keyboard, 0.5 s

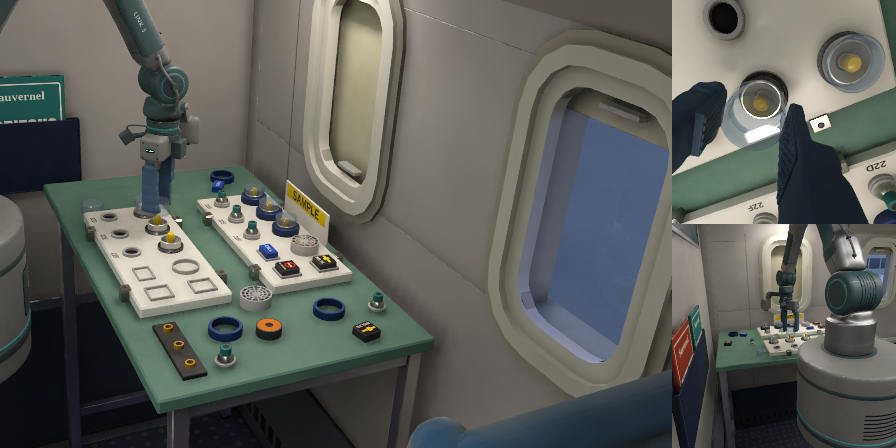R -294 673 1539, 0 100 0, 22 0 98, 45. Base. Camera 755, 4 41 91, 100 -9 0

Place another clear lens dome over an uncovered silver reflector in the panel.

> f10 w2 x3
